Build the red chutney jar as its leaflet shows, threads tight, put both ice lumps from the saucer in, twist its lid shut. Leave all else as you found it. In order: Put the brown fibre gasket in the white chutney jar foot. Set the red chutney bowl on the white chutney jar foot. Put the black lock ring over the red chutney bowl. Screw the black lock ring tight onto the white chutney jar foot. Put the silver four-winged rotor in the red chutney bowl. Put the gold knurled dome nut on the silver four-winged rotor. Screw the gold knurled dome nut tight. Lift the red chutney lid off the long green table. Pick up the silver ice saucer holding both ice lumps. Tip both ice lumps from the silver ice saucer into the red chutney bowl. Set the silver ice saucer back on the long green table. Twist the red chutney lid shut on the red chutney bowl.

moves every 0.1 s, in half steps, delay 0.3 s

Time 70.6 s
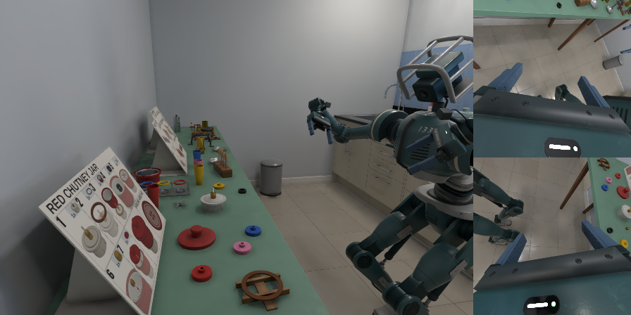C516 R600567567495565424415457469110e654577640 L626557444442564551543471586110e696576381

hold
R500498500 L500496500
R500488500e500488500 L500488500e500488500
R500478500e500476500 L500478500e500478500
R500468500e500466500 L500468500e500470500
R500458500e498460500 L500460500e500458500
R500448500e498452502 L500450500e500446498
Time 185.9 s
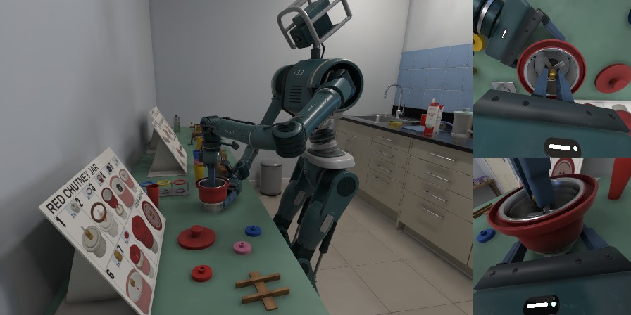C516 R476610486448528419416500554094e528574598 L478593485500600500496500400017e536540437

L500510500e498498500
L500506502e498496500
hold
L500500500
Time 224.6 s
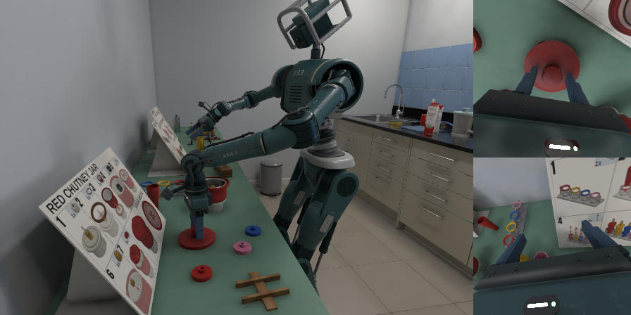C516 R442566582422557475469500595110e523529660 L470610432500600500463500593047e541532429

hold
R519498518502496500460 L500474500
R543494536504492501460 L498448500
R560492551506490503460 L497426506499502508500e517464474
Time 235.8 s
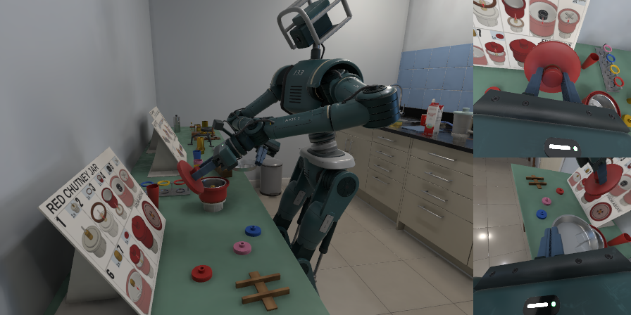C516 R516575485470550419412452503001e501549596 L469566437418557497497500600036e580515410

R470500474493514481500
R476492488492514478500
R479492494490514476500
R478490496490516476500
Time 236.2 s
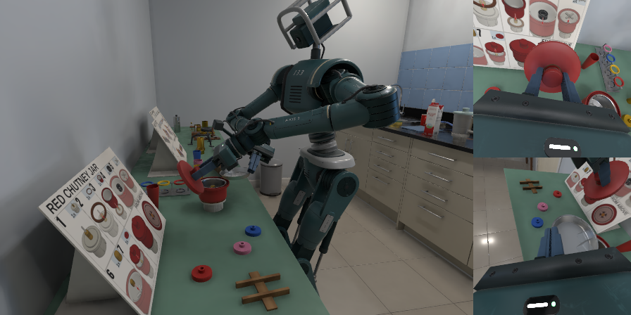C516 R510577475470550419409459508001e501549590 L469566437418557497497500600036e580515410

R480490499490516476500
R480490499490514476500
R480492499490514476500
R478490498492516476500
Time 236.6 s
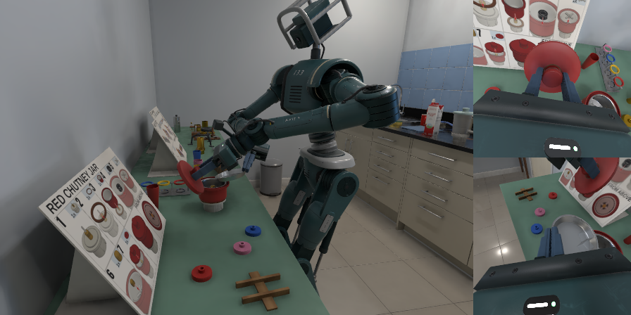C516 R505575474469550419405477521001e503551590 L469566437418557497497500600036e580515410

R478490500492516476500
R478490500490514476500
R476490500490514476500
R476488500492516476500
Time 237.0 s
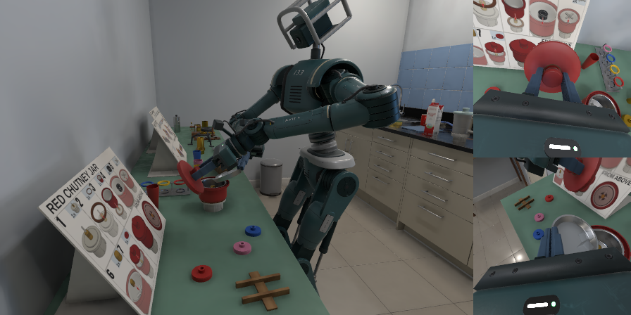C516 R501573474469550419406496533001e504553591 L469566437418557497497500600036e580515410

R477488502492516476500
R477490502490514476500e510512502
R475490504490514476500e512514502
R475490504490516476500
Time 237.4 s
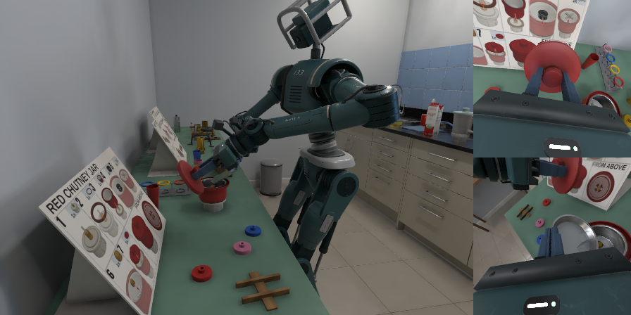C516 R496571474469550419411516543001e505555591 L469566437418557497497500600036e580515410

R477490504492516476500
R477490504492514476500
R477492504490514476500
R477492506490516476500
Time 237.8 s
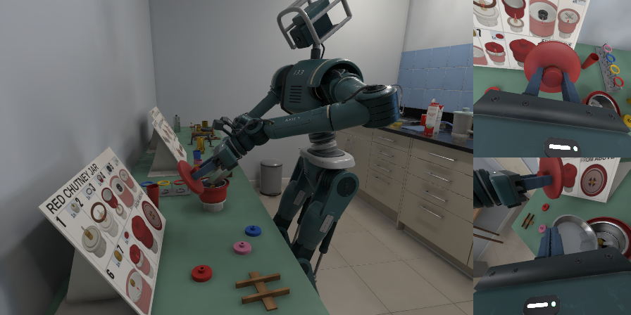C516 R490569474469550419423537552001e508558592 L469566437418557497497500600036e580515410

R477492506492516476500
R479492506492514476500
R478494508490514476500
R476494510490516476500
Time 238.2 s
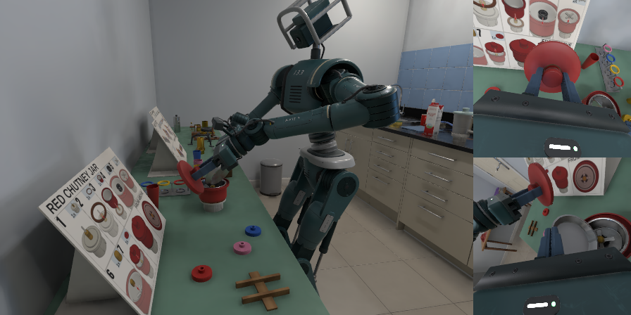C516 R486567475469550419435552556001e509559592 L469566437418557497497500600036e580515410

R476496508492516476500
R479494506492514476500
R483496507491512480500
R486498508495510485500
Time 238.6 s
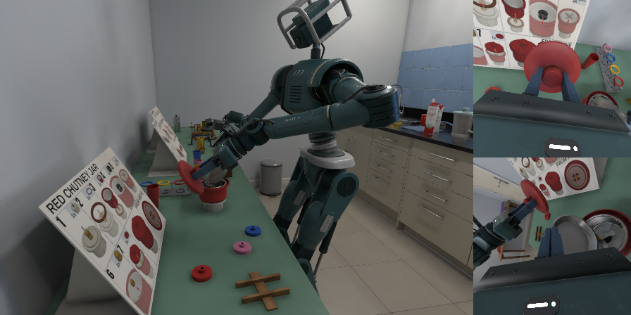C516 R480566477469550419455567559001e510560592 L469566437418557497497500600036e580515410

R489498506496508487500
R491498505496506489500
R494498501
hold
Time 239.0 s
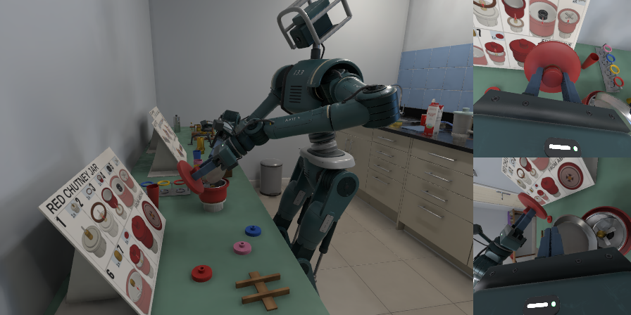C516 R477565479469550419467574558001e511561592 L469566437418557497497500600036e580515410

R500498500
hold
hold
hold
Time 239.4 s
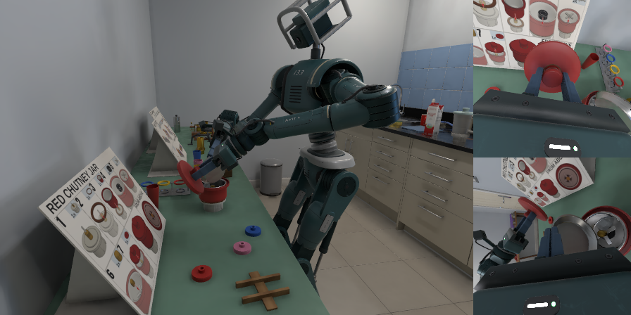C516 R476565479470550419471576558001e511561592 L469566437418557497497500600036e580515410

R500498500503496509500
R500496500505490515500
R500492500508486522500
R500492500510484526500e485486505
R502492498511482528500
R502492500511482528500
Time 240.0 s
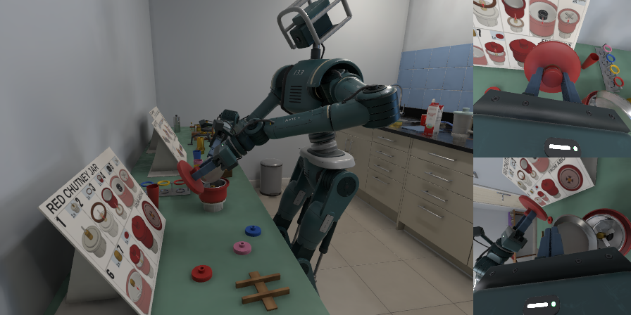C516 R476564479470550419463572558001e509559593 L469566437418557497497500600036e580515410

R500490500511482528500
R500492502511482528500
R500492502511482528500
R499492504511482530500
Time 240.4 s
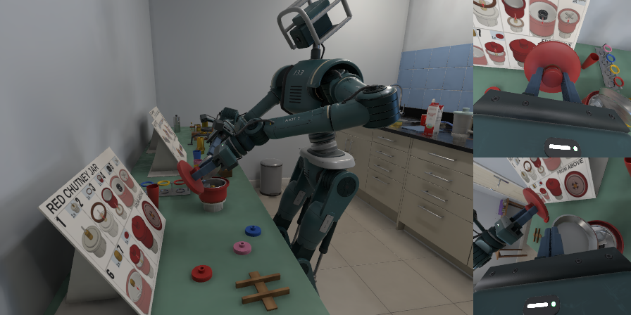C516 R476563479470550419442557557001e505555594 L469566437418557497497500600036e580515410

R496492510511484530500
R494494521511484528500
R483498552510492522500
R471502584509500516500e497488575
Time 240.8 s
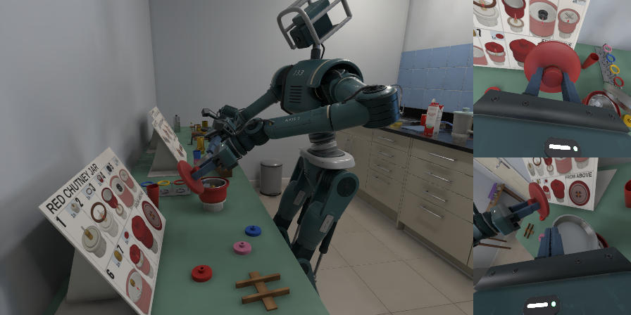C516 R476561479470551419425540553001e502551596 L469566437418557497497500600036e580515410

R467506598510502512500e503490586
R466506602510504510500
R464506601510504510500
R464506601510504510500
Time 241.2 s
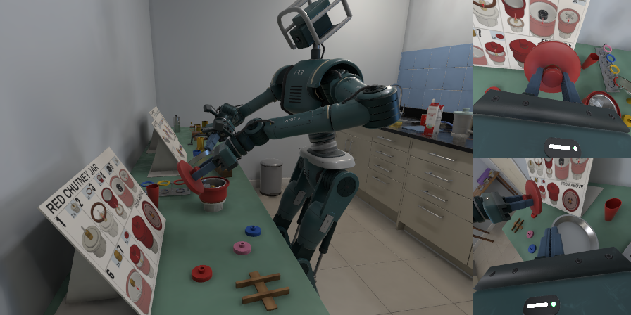C516 R472560493465552422417521551001e499546611 L469566437418557497497500600036e580515410

R464506601510504512500
R466506600510504512500
R468506600510504510500
R472506601510504512500e538476576
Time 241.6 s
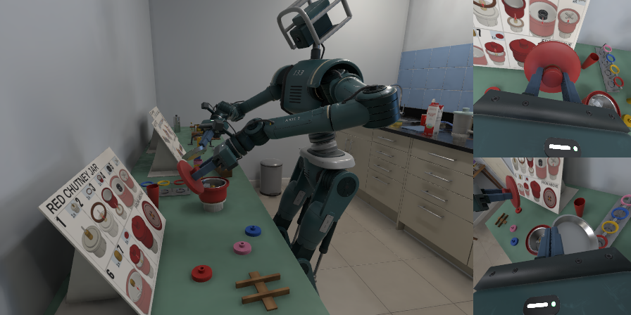C516 R464562515459555427417510555001e502541630 L469566437418557498497500600036e580515410

R478508604510506512500
R486510605510506512500
R494508606512506514500
R502512606514506515500
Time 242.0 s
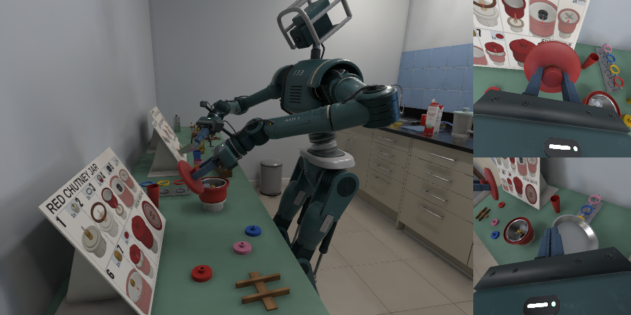C516 R458563534453556432418500557001e507536642 L469566437418557498497500600036e580515410

R506512605514506515500
R510512605512504514500
R510510605512504514500
R510510605514506515500
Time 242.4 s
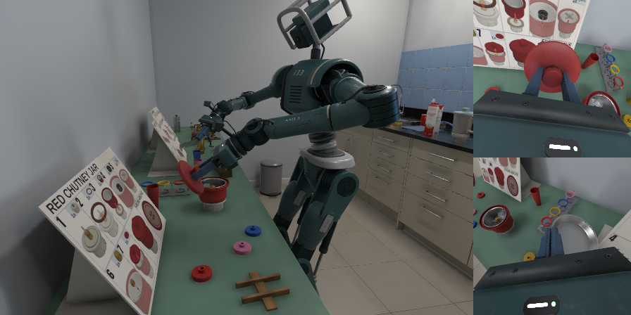C516 R457565557444556439421487560001e519529658 L469566437418557498497500600036e580515410

R510510605514506515500
R512510606512506514500
R514514606512506514500
R515516602514508513500
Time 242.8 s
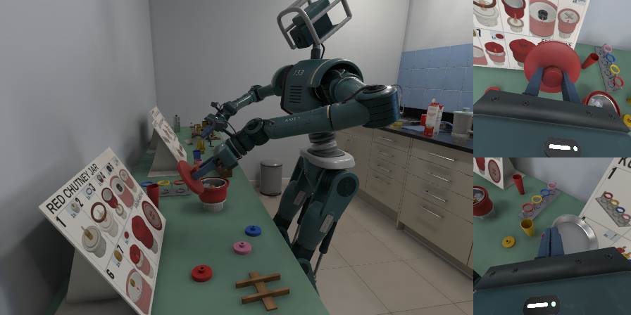C516 R459567580436555447426473561001e535520670 L469566437418557497497500600036e580515410

R521522589512508510500
R528530574508508510500
R536540563507508507500
R550554551505510505500
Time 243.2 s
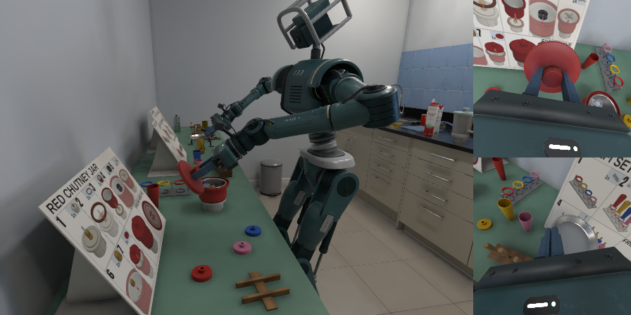C516 R463570606427553456433458561001e551505676 L469566437418557497497500600036e580515410

R561566537504512503500
R567574524500512502500
R556582516496510499500
R537592508493506495500
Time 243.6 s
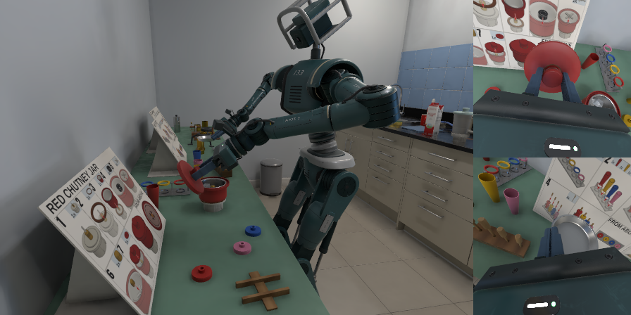C516 R470578617422551463439453563001e555502677 L469566437418557497497500600036e580515410

R520590503490504490500
R510572500484502485500
R506552499483500483500
R502534498486500485500
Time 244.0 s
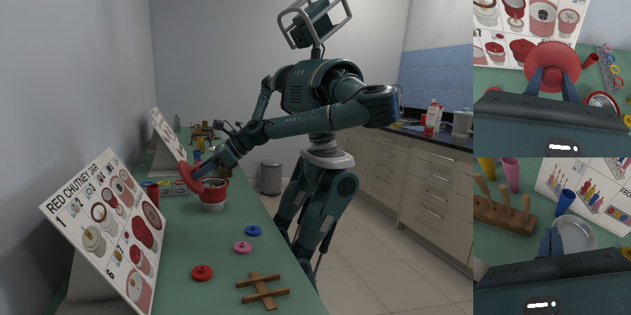C516 R482598621421551467443456569001e549511676 L469566437418557497497500600036e580515410

R500524498490500490500
R502518498490500490500
R502514500491500492500
hold
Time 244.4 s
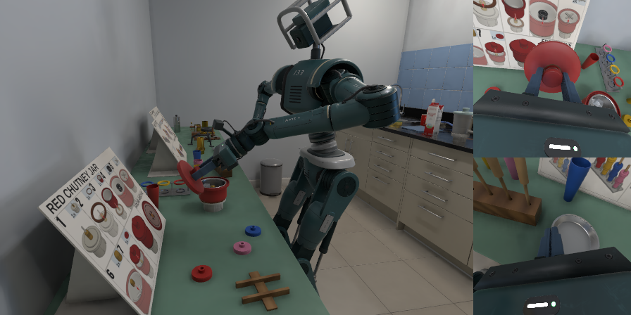C516 R483608621426555462439469573001e547515675 L469566437418557497497500600036e580515410

hold
hold
R500502500500500498517
hold
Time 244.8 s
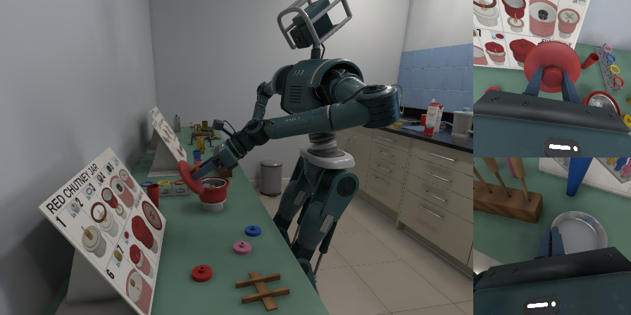C516 R484610621428555458438475575003e546516674 L469566437418557497497500600036e580515410

hold
hold
hold
hold
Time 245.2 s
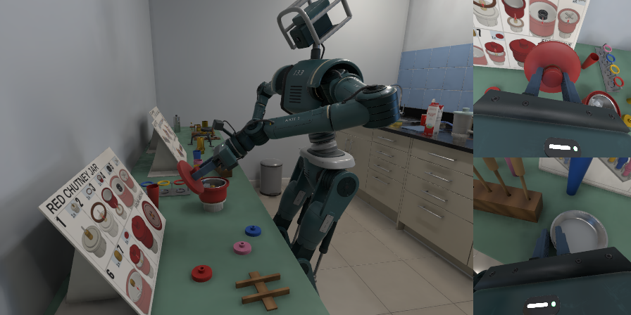C516 R484611621428556459438475574019e546516674 L469566437418557497497500600036e580515410

R498480500
R498462500
R500460500500500502500
R500466500
R500472500
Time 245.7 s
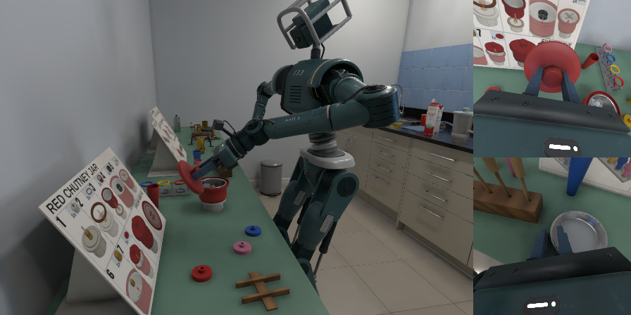C516 R483609621428556459438476575020e547515675 L469566437418557497497500600036e580515410

R500476500
R500486500
hold
hold
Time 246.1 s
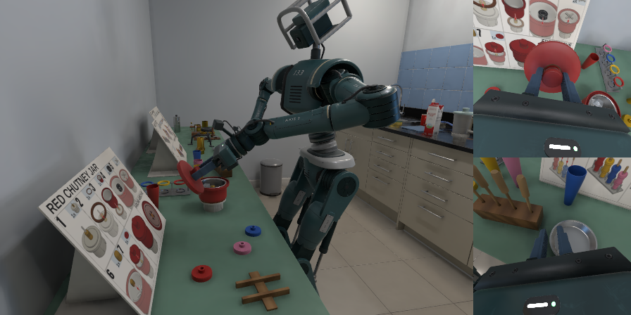C516 R483601621428555458438475575020e551509676 L469566437418557497497500600036e580515410

R500474488498498502540
R501448474496498501540
R500428464494496501540
R502422454494494501540
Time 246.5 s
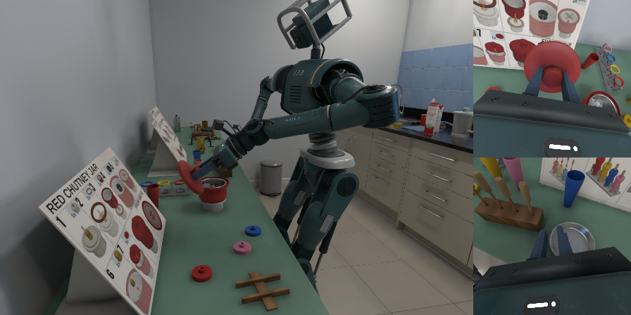C516 R483600621428555459438475575020e551508676 L469566437418557497497500600036e580515410

R502426440492494501540
R502436421492492501540
R502452407490492500540
R503472399490492500540
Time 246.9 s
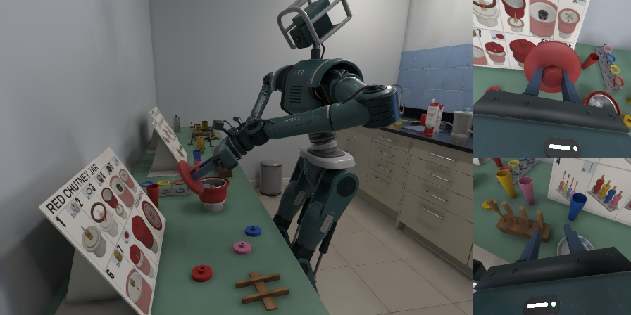C516 R484584612429553454436478574055e556501677 L469566437418557497497500600036e580515410

R502486397489492502532
R502494395489492502500 L500500502500500498500
R502496395492492501500 L503504517500500490500
R502496393492492501500 L509508532499502482500
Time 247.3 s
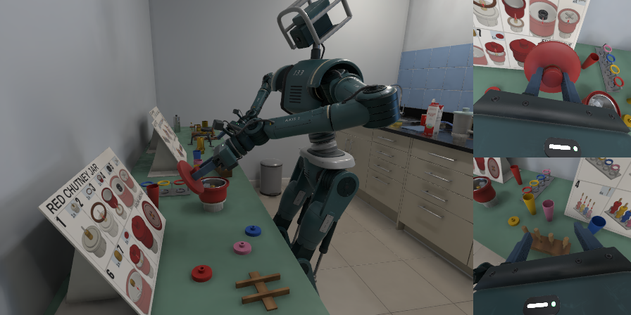C516 R484575591432549446432483571091e549509676 L469566437418557497497500600036e580515410

R502496395492492501500 L514512545501502474500
R502498397490492500500e432574446 L517514554500502467500
R504498397490492500500e433568440 L518514560498502465500
R504496395491492503500 L520514562498504465500
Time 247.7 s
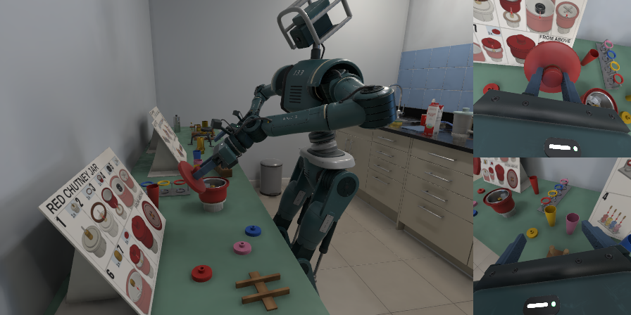C516 R485575568435545439428487568110e536527669 L470567442424565498497500600036e576516410

R504496397492492501500 L520514560500504464500
R504496395490492500500 L520514558500502464500
R502498395490492500500 L520514560498502463500
R502502397492492501500 L522512561498502465500
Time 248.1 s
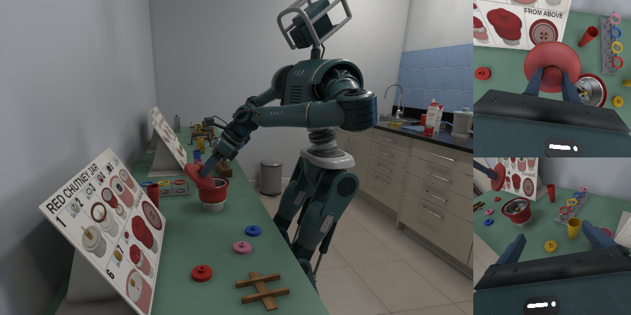C516 R485574549438540433424491565110e525538658 L473570454440580499499501600036e568518412

R503516401492492501500 L520510560500502465500
R504532405490492500500 L520512558500502464500
R504554419490494500500 L519510554500502467500
R503570434492494501500 L518508550499502471500
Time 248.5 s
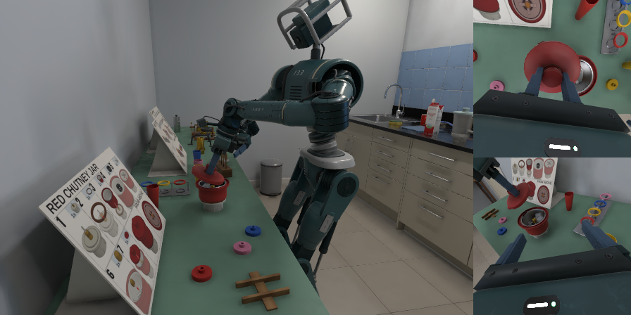C516 R485575523442535426420495560110e514553636 L478573468467594500502501600036e550520419

R502576452494494501500 L516506539500502478500
R502572466496496501500 L511504530499502482500
R502562476496498499500 L506504521500500486500
R501550482498498500500 L505502517500500490500
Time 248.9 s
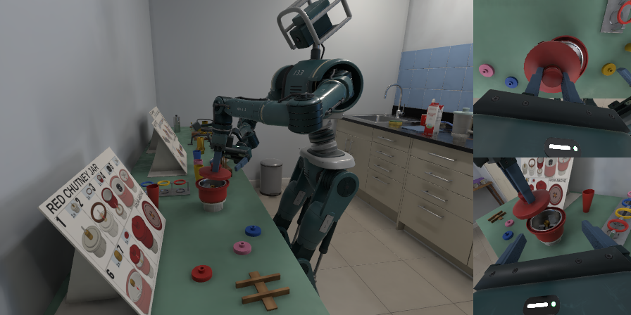C516 R486585507445530422418498557110e516561625 L482575479488599500503500600036e541522425

R500536488498498500500 L502500511
R502526490498498500500 L501500504500500498500
R501516494
R498506498
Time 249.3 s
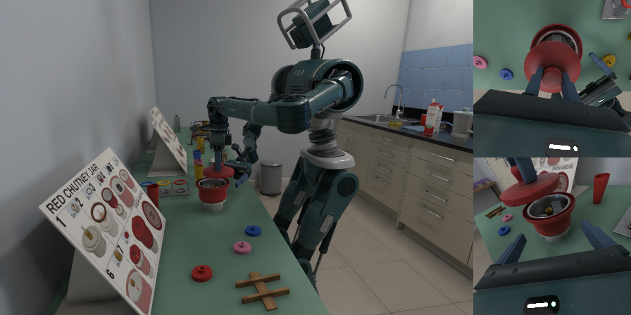C516 R486598501447528420416499555110e522569618 L484576484499600500504500600036e535522429

R500504500
hold
hold
hold
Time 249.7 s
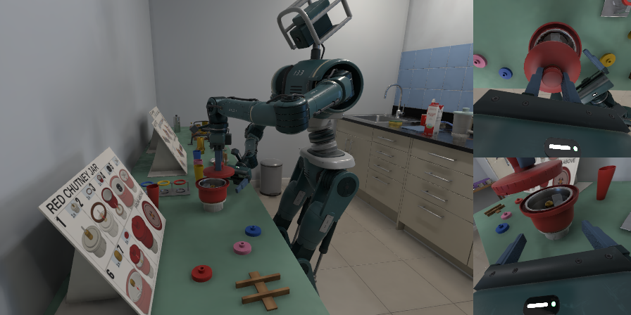C516 R486602500448527419416500554110e525571616 L484576485500600500504500600036e535522430

R486516485 L500500500500484500500
R473530469 L500500500500462500500
R469532458 L500500500500432500500e498496502
R469524456502498500500 L500500502500408500500
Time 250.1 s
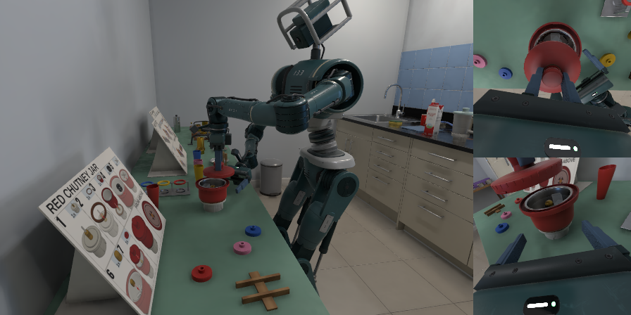C516 R485603499448527419416500554110e525571615 L484576485500600500499500600036e535523430

R474516461 L500498502500396500500
R477510468500500500500 L500500500500392500500
R484508475 L500500500500398500500
R489508480 L502500500500410500500
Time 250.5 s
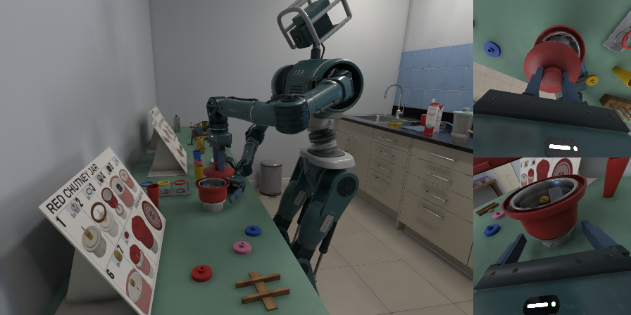C516 R479609490449527419415500553110e525572603 L484576485500600500441500581036e535523430

R494504489 L500500500500440500500
L500500500500470500500
R500500500 L500500500500488500500
L500500500500496500500
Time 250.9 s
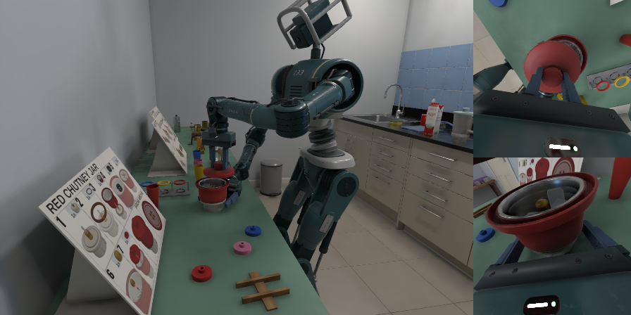C516 R476610485449527419415500553110e526573598 L484576485500600500405500531036e535526430

hold
hold
R500500500500500500470
hold
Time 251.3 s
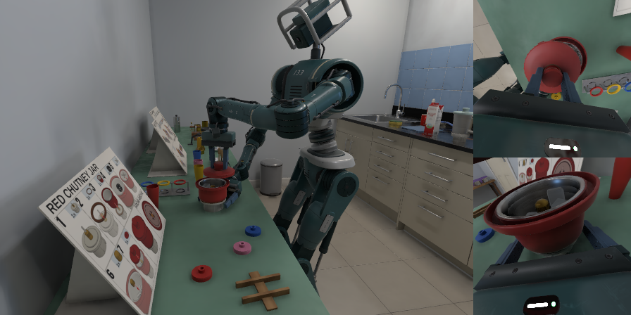C516 R476610485449527419415500553110e526573598 L484576485500600500403500525036e535526430

hold
hold
hold
hold
hold
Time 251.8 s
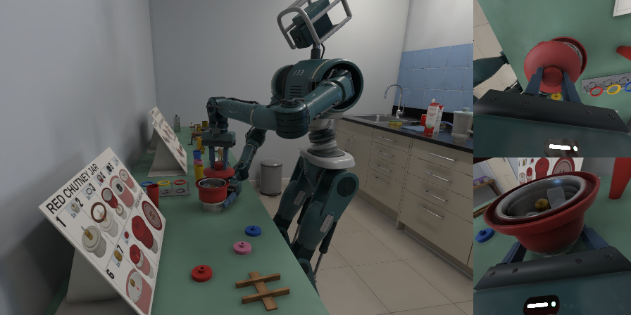C516 R476610485449527419415500553094e526573598 L484576485500600500403500525036e535526430

hold
L489514502
L477526504
L477528504
L482520501
L488516500498500500500
